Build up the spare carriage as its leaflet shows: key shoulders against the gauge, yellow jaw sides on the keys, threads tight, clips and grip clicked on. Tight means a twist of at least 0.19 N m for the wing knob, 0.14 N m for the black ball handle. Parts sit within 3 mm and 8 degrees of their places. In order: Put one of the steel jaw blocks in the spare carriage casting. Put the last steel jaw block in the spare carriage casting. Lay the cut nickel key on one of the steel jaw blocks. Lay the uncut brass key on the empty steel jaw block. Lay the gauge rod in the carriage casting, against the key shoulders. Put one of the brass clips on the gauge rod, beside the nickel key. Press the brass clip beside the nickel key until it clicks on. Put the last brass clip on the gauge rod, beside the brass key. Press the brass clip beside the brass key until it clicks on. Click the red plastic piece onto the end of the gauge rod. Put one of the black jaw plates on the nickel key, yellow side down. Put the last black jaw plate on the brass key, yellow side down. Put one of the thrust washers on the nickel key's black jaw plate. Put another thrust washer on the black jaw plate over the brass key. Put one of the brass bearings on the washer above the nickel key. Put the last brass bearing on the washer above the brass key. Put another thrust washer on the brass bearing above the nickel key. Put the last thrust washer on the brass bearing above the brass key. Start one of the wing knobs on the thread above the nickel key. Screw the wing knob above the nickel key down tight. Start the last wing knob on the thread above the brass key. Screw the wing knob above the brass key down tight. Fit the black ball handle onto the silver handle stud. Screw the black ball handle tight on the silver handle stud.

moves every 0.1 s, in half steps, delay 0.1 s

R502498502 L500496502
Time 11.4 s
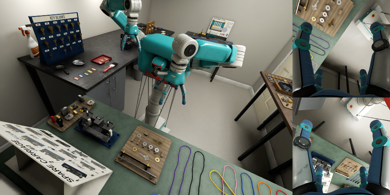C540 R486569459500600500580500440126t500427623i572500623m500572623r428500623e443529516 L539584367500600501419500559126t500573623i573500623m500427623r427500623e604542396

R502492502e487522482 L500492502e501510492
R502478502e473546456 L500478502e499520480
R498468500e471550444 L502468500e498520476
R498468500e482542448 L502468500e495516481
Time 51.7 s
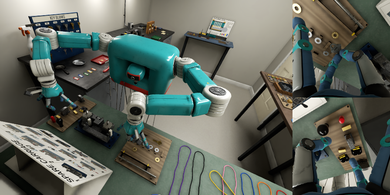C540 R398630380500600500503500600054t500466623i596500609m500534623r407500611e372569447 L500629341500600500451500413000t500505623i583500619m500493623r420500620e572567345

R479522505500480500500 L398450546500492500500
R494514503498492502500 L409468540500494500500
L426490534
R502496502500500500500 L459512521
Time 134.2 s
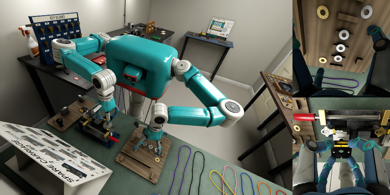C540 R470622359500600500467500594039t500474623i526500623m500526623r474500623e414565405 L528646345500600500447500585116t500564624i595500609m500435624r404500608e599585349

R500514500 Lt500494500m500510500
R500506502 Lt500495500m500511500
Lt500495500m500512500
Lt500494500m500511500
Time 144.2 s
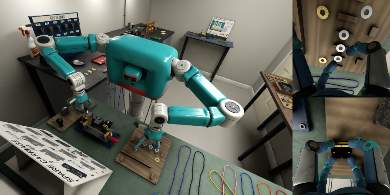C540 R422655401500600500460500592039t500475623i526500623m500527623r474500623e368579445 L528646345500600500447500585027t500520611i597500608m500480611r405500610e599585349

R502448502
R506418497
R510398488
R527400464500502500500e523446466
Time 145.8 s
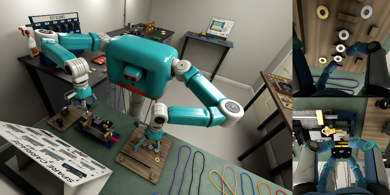C540 R440620373500600500466500594038t500475623i526500623m500527623r474500623e387563422 L528646345500600500447500585027t500520611i597500608m500480611r405500610e599585349

R500510500
R502522500500500502500
R502522500
R500514502
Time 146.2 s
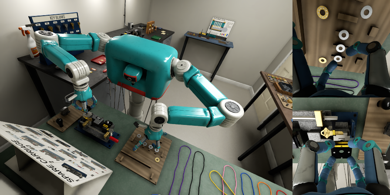C540 R440623373499600500466499594038t500475623i526500623m500527623r474500623e387564421 L528646345500600500447500585027t500520611i597500608m500480611r405500610e599585349

R500506502
hold
hold
hold
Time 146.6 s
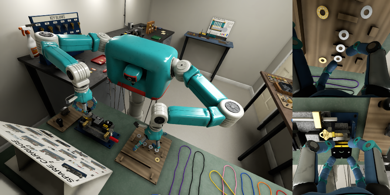C540 R440625373499600500466499594038t500475623i526500623m500527623r474500623e387565421 L528646345500600500447500585027t500520611i597500608m500480611r405500610e599585349

R500514502500502500500
R500530502
R500530500
R500518500
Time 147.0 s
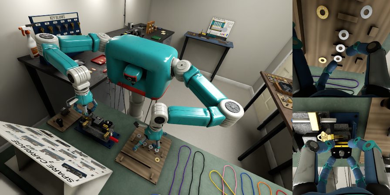C540 R440629373499600501467499594038t500475623i526500623m500527623r474500623e387567421 L528646345500600500447500585027t500520611i597500608m500480611r405500610e599585349

R500508502
hold
hold
R498498502
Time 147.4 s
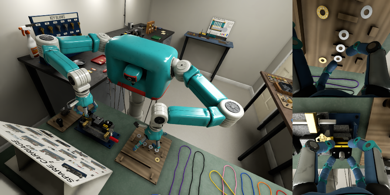C540 R440631373499600500467499594038t500475623i526500623m500527623r474500623e387569420 L528646345500600500447500585027t500520611i597500608m500480611r405500610e599585349

hold
R498498500
R500498498
R502498498
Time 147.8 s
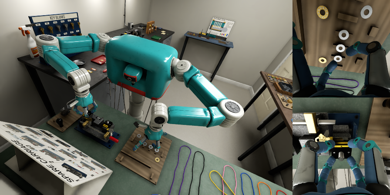C540 R440632373499600501467499594038t500475623i526500623m500527623r474500623e387569420 L528646345500600500447500585027t500520611i597500608m500480611r405500610e599585349

hold
R502496500
R502496502
R503496504
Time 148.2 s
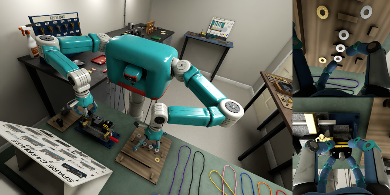C540 R440632373499600501467499594038t500475623i526500623m500527623r474500623e387569420 L528646345500600500447500585027t500520611i597500608m500480611r405500610e599585349

R501496504
R498496502
hold
hold
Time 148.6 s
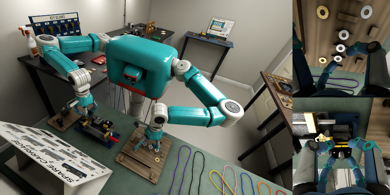C540 R440632373499600500467499594038t500475623i526500623m500527623r474500623e387569420 L528646345500600500447500585027t500520611i597500608m500480611r405500610e599585349

hold
R502496500
hold
hold
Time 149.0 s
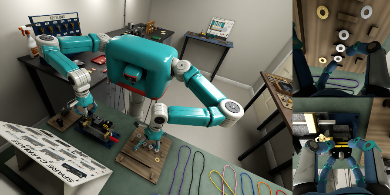C540 R440632373499600501467499594038t500475623i526500623m500527623r474500623e387569420 L528646345500600500447500585027t500520611i597500608m500480611r405500610e599585349

hold
R500498502t500503499i495500498m500494498r505500498
Rt500499500i499500500m500499500r501500500
Rt500499500i502500500m500502500r499500500
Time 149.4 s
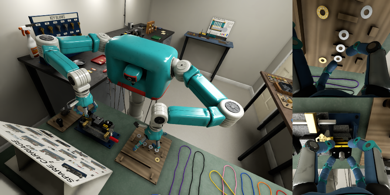C540 R440632373499600500467499594039t500475623i526500623m500527623r474500623e387569420 L528646345500600500447500585027t500520611i597500608m500480611r405500610e599585349

Rt500498500i503500500m500503500r497500500
Rt500497500i504500500m500504500r496500500
Rt500494500i505500500m500505500r495500500
Rm500503500
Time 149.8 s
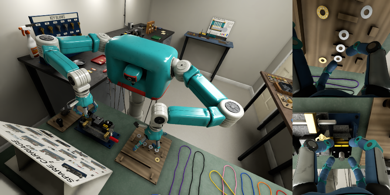C540 R440632373499600500467499594044t500472623i529500623m500529623r471500623e387569420 L528646345500600500447500585027t500520611i597500608m500480611r405500610e599585349

Rm500502500
hold
hold
hold
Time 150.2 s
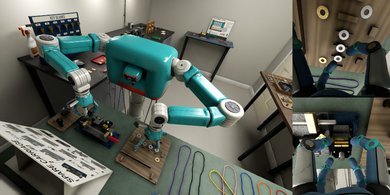C540 R440632373499600500467499594052t500467623i532500623m500532623r468500623e387569420 L528646345500600500447500585027t500520611i597500608m500480611r405500610e599585349

hold
hold
hold
R500476502 L487496508
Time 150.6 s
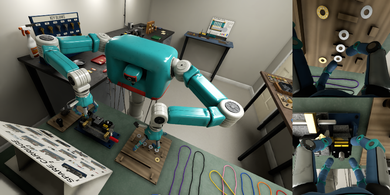C540 R440632373499600500467499594052t500467623i533500623m500533623r468500623e387569420 L528646345500600500447500585027t500520611i597500608m500480611r405500610e599585349

R495458505 L472496514
R466462515 L470498517
R434478528 L476498514
R411498538
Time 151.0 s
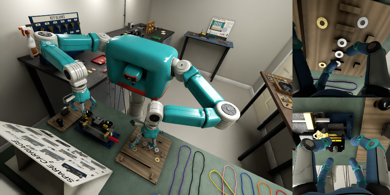C540 R435625375499600500467499594052t500467623i533500623m500533623r468500623e385566423 L523646347500600500447500585027t500520611i597500608m500480611r405500610e595587347

R401512543500498500500e441498576 L497496505
R399518544 L500498502
R403518541500498500500
R413518538500498498500
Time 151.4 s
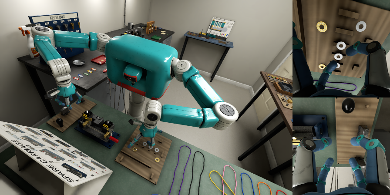C540 R414628383499600500466500594052t500467623i533500623m500533623r468500623e372565439 L522646348500600500447500585027t500520611i597500608m500480611r405500610e593587346

R428516531
R456518519
R483520509
R496512503
